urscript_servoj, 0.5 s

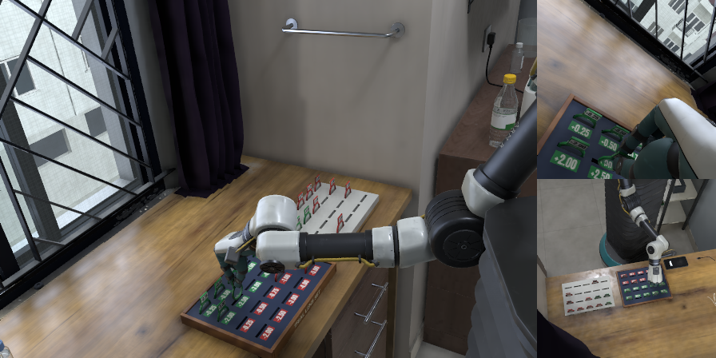R joints 21 0 65 -24 -52 38, 571 -281 829, 6 -3 -100, 87 -49 7, 0, tips 15 38 125, 17 52 126, 6 44 67, -10 42 59, -22 40 54. Torso joints 447. Base. Camera 315 503 1531, 18 -85 -50, -98 -15 -9
servoj([0.3730, -0.0046, 1.1349, -0.4214, -0.9038, 0.6705])
rq_move(255)
set_thumb([0.015, 0.038, 0.125])
set_index([0.017, 0.052, 0.126])
set_middle([0.006, 0.044, 0.067])
set_ring([-0.010, 0.042, 0.059])
set_little([-0.022, 0.040, 0.054])
set_torso([0.447])
set_base([0.000, 0.000, 0.0000])

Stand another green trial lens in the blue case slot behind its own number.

servoj([0.3835, -0.0025, 1.1064, -0.4245, -0.8871, 0.6787])
set_thumb([0.016, 0.045, 0.123])
set_index([0.017, 0.045, 0.123])
set_ring([-0.010, 0.041, 0.060])
set_little([-0.021, 0.040, 0.054])
set_base([0.000, 0.000, 0.0002])
